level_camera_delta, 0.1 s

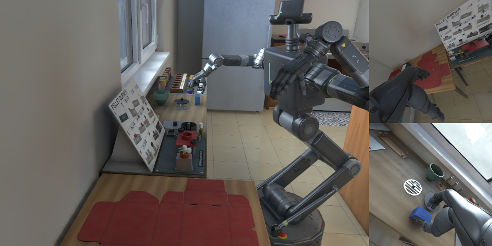R 93 549 1962, 0 100 0, -100 0 -2, 40, tips 15 19 124, 23 74 125, 6 75 125, -10 40 66, -21 39 60. L 353 295 1055, 0 100 0, 96 0 28, 96, tips 15 12 123, 21 -106 124, 4 -106 125, -13 -107 122, -28 -104 102. Base. Camera 630, 1 36 93, 100 -2 0

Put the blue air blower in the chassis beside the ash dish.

R499500499500500500501i500500500m500500500r500500500l500500500 L500500500500500500500 B500500500
